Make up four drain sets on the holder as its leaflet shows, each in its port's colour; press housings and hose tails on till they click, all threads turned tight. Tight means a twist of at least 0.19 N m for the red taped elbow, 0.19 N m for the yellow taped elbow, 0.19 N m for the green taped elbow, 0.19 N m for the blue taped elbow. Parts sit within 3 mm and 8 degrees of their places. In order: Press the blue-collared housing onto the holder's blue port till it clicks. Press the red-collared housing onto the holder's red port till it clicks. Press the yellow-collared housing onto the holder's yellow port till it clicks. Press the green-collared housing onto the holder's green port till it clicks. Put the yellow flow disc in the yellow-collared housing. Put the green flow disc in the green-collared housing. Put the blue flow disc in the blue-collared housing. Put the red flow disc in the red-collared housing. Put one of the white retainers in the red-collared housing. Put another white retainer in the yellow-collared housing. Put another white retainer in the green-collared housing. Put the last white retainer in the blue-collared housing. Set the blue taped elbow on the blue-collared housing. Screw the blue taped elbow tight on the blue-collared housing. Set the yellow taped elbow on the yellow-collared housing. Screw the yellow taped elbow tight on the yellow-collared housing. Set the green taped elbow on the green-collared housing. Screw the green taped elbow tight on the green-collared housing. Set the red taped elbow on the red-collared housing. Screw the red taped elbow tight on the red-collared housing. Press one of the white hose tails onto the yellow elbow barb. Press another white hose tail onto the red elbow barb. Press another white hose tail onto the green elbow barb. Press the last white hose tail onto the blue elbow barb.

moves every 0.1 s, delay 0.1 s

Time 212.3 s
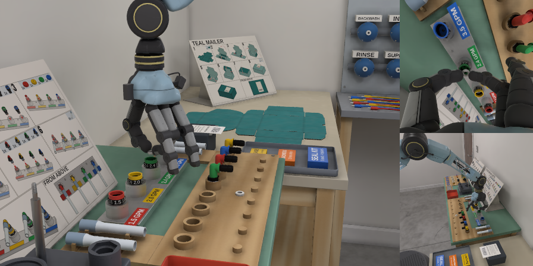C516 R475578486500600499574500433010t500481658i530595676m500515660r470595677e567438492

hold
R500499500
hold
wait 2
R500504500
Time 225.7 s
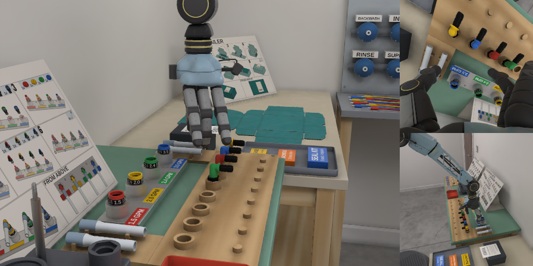C516 R500572506500600498526498403106t500430676i530623658m500559678r470625657e581420496

R511498498500481499500t500509500m500488500
R511499498499481500500t500509500m500488500
R511499499499482500500t500509500m500488500
R511499498499482499500t500509500m500495500
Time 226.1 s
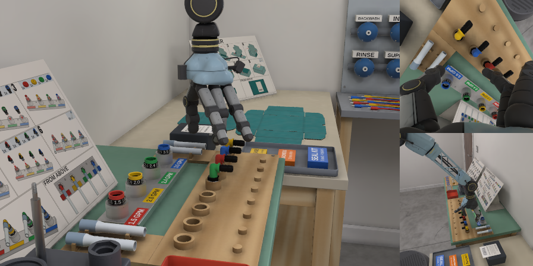C516 R505571505501600498551498414083t500440676i530623658m500546678r470625657e584419500

R510498498499482499500t500509500m500496500
R510499498499481499500t500509500m500498500
R511499499500482499500t500510500
R511499497500482499500t500506500m500499500
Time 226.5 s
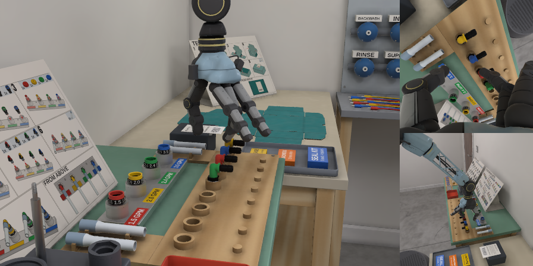C516 R509571505503600498572496431068t500449676i530623658m500540678r470625657e587418504

R511499498499482499500t500502499i500500499m500494499r500498502
R511499499499481499500t500501500i500501499m500499500r500500501
R511500499499481499500t500504500i500502498
R510499497500482500500t500503500m500499500
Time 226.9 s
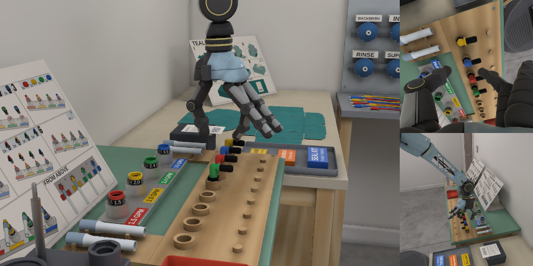C516 R513571504505600498588495452060t500454676i530621660m500537678r470625657e590418507

R510500498500483500500t500505499i500500499m500493499r500497503
R509501499500485499500t500502500i500503497m500501500r500501499
R507501499500489499500t500502500i500505496
R504502499500493499500i500503497
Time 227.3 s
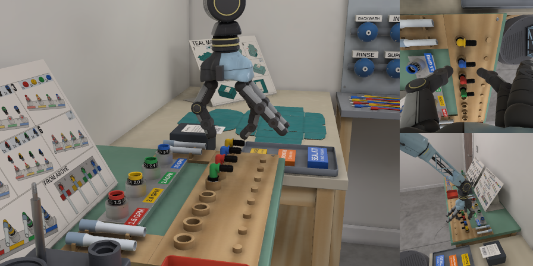C516 R517571504506600499596494473055t500458676i530619662m500536678r470623658e592417509

R503501499500496500500i500505496
R501501499499498500500i500502498
hold
R500500500
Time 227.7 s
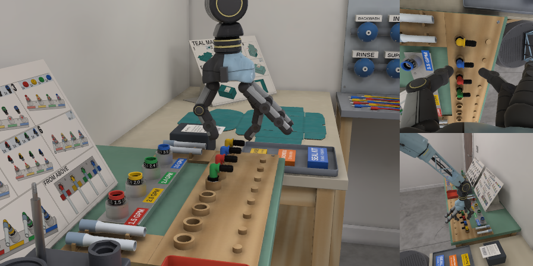C516 R518571503506600499598494479057t500458676i530624657m500539678r470625657e593417510

hold
hold
R500507500
R500514500500500499500
R500519500
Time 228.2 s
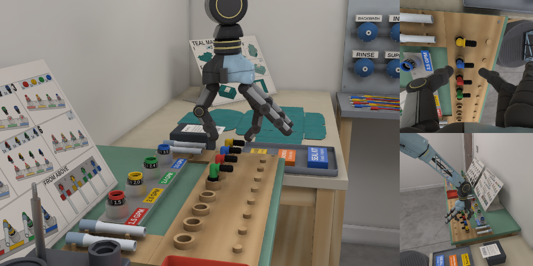C516 R518573503506600499597494479057t500458676i530624657m500539678r470625657e593418511

R499517501
R500513500
R500509500
hold
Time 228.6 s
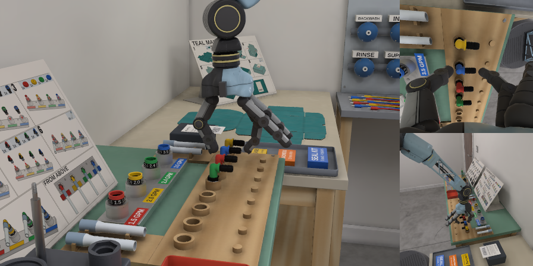C516 R518579503507600499597493479057t500458676i530624657m500539678r470625657e589422512

hold
hold
R500500500t500503500m500497500
Rt500505500m500495500
hold
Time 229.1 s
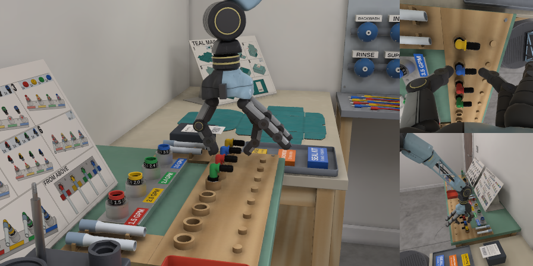C516 R518580503507600499597493479055t500459676i530624657m500538678r470625657e588423512

Rt500505500m500495500
Rt500505500m500495500
Rt500505500
Rt500502499r500499500
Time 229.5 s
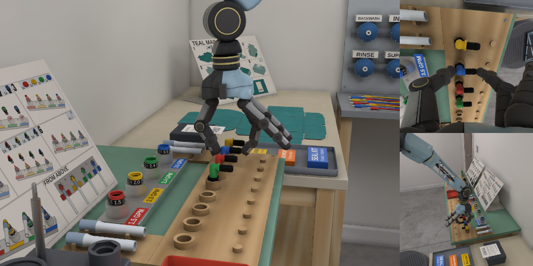C516 R518580503507600499597493479046t500464676i530624657m500533678r470625657e588423512

Rt500506498i500495504m500490497r500496503
Rt500510497i500493506m500483495r500493506
Rt500511498i500493506m500482495r500492506
R500496500t500511497i500492506m500482495r500492506
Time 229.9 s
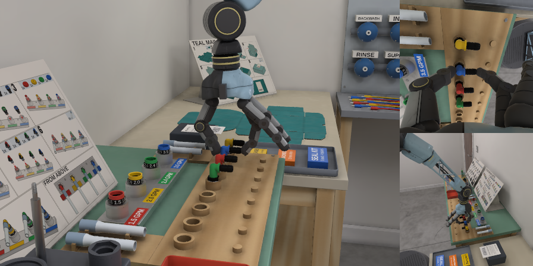C516 R518580503507600499597493479043t500465675i530620661m500532677r470620661e588423512

R500489500t500512497i500492506r500492506
R500480500i500492506r500492505
R500473500i500492505r500492505
R493471501i500492505r500492505
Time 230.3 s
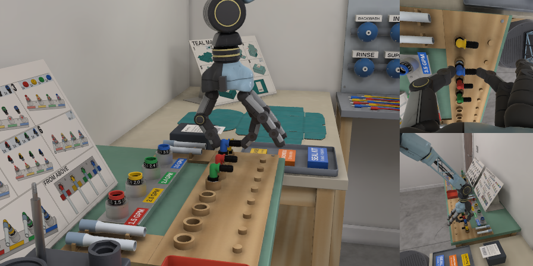C516 R518573503507600499597493478043t500465675i530609669m500531677r470608669e592419511

R478472503i500492505r500492505
R463479506i500492504r500492505
R453489509r500491504
R450497509
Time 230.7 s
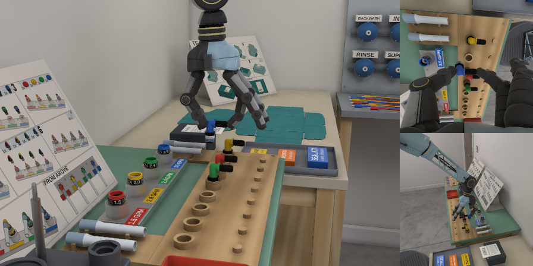C516 R508564505507600499597493479043t500465675i530600674m500531677r470600674e592418510

R450501508i500495502r500495502
R457502507
R466503506
R477504504
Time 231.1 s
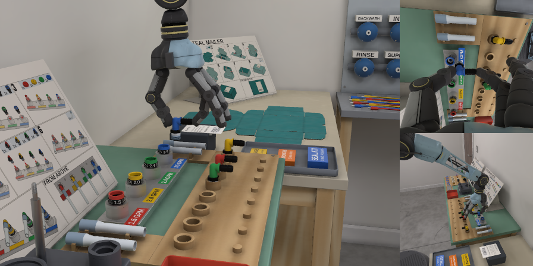C516 R489565508508600498597492479043t500465675i530595676m500531677r470594676e581430511

R486504502
R493504501
hold
hold
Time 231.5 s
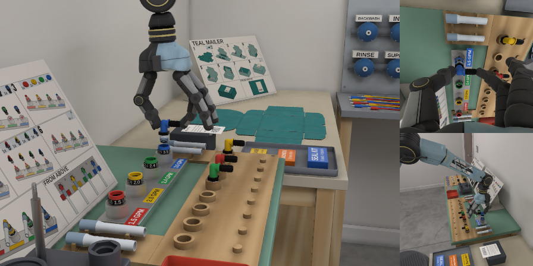C516 R483566509507600499597493479043t500465675i530595676m500531677r470594676e577436510

hold
hold
hold
R500503500501500500500
R500506500501500499500
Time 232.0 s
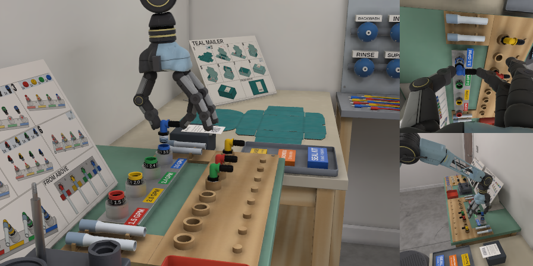C516 R483566509507600499597493479043t500465675i530595676m500531677r470594676e577436510

R500508499
R500507500
R500505500
R500504500
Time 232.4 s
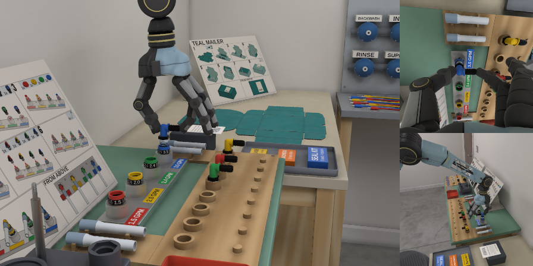C516 R483569509508600500597492479043t500465675i530595676m500531677r470594676e576437510

hold
hold
R500501500500502500500
R500501499500504500500
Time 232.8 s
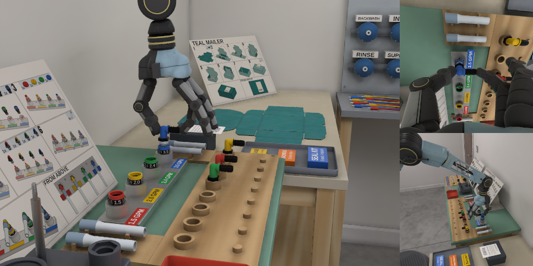C516 R483570509508600500597493478043t500465675i530595676m500531677r470594676e576438510

R500501499500508500500
R500501498500510500500
R499501498500513500500
R499501498500515500500
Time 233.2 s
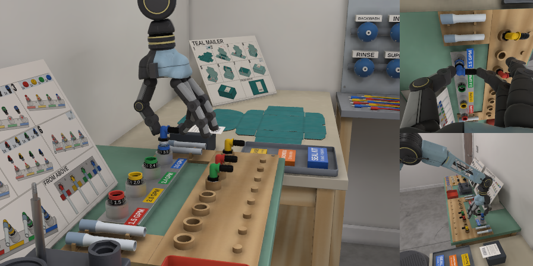C516 R483570509507600499594493467043t500465675i530595676m500531677r470594676e575437509

R499500498500516500500
R499500498500515500500
R499500499500511500500
R499499499500508500500
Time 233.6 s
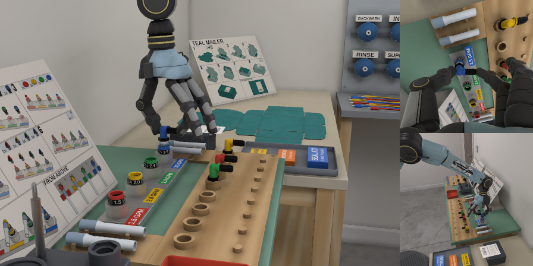C516 R483570508507600497585493447043t500465675i530595676m500531677r470594676e575437507

R500499499500505500500
hold
hold
Rt500509498m500487497
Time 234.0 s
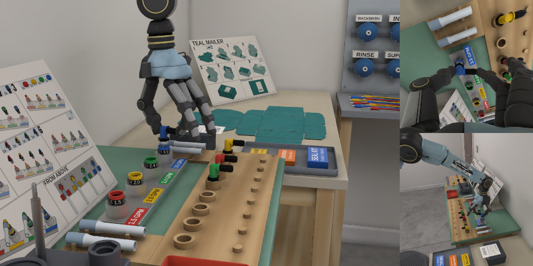C516 R483570508507600497582493443044t500465675i530595676m500532678r470594676e575436506

Rt500503499m500495499
Rt500499500m500501500
R500500500
Rt500499500m500501500
hold
Rt500497500m500502500
Rt500494500i500510495m500506500r500510495
Ri500519489r500517491
Rt500497500i500520488r500517491
Ri500519487r500516489
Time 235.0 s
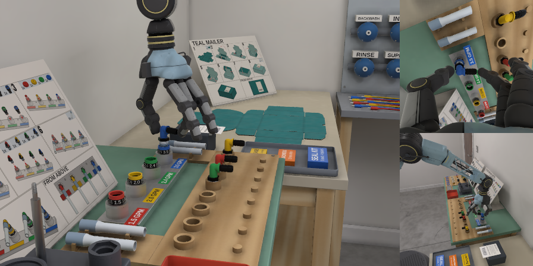C516 R483570508507600497582493443055t500459675i530603672m500538678r470602672e575436506

R503499503500498500500i500513491r500514489
R507499506500496500500i500508494r500511491
R512498510500495500500i500504497
R516498511500494500500r500504497
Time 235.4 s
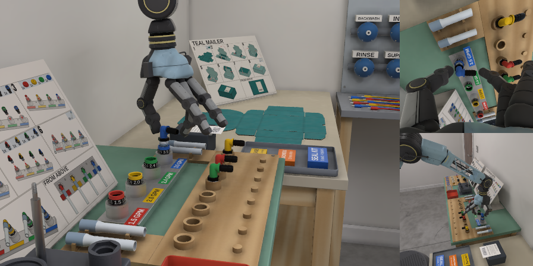C516 R484570509507600497584493446057t500459675i530623659m500539678r470621660e575436507

R522498508500492500500i500501499
R525498501500491500500
R524499491500491500500
R519499483500491500500i500502498
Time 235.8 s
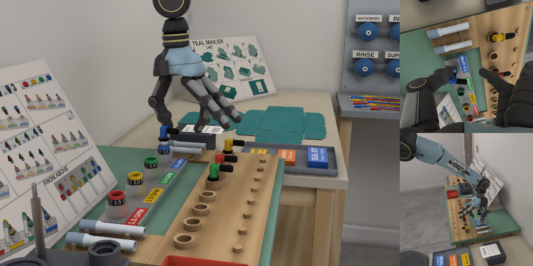C516 R492569512507600498589493455057t500459675i530623658m500539678r470625657e581431510

R509500477500491500500
R499500476500492500500
R489500478500492500500
R482501482499491500500
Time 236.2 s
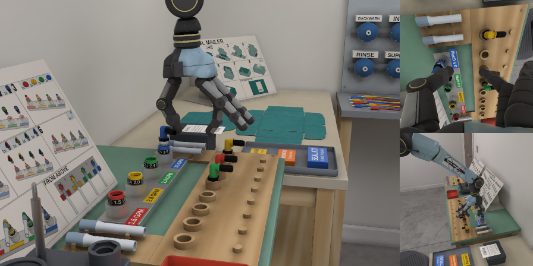C516 R496569504506600499594494466057t500459675i530623659m500539678r470625657e582427508

R475500492499491500500
R473500501500493500500t500499501
R474501510500496500500
R478501517
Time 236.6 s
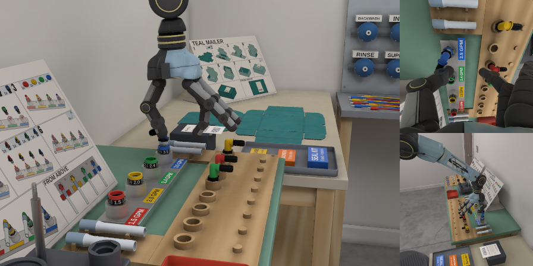C516 R488569500507600499597493477057t500459675i530623659m500539678r470625657e577432507

R486501525
R495500528
R506500528
R514500524
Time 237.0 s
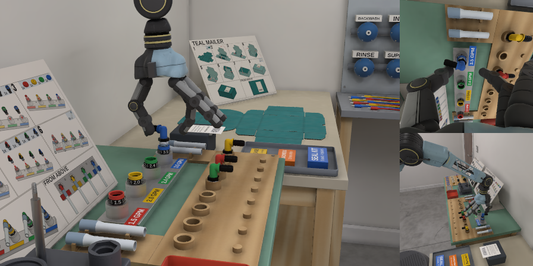C516 R481569508507600499597493479058t500458676i530623659m500539678r470625657e575439510

R522500517
R527499509
R528499498
R526500489
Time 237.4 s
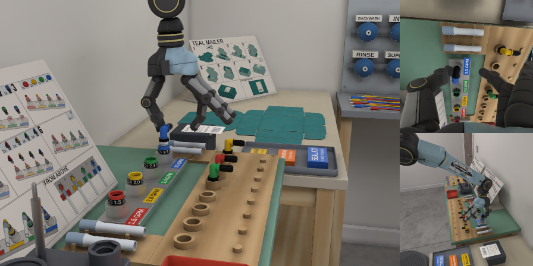C516 R489569516507600499597493479059t500457676i530623659m500539678r470625657e580435514

R520501480500500500500t500501499
R512500475
R502500472t500502499
R492500473
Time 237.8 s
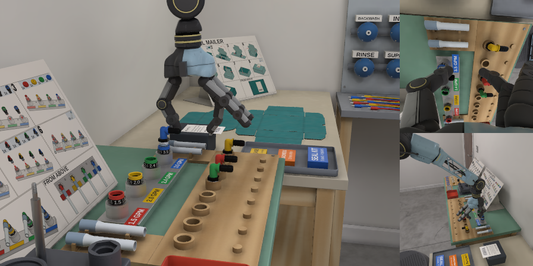C516 R497569509506600499597494478058t500458676i530623659m500539678r470625657e584428512

R483500477
R477500484
R473500494
R473501504
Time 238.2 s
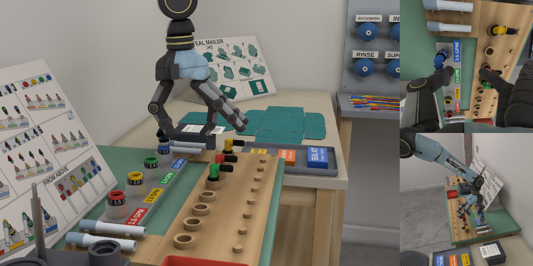C516 R492569500506600499597494478056t500460675i530623659m500539678r470625657e580430507

R476500514t500498500
R482501522t500498501
R491500527
R500501528t500498501
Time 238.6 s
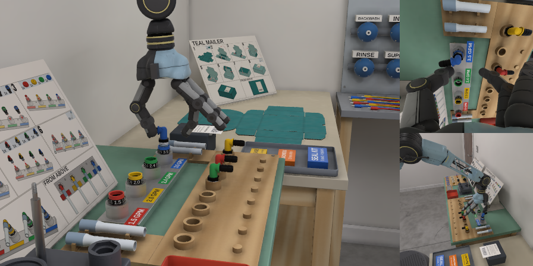C516 R482569504507600499597493479056t500459675i530623659m500539678r470625657e575437508

R510500526
R519500521
R525499513
R528499503
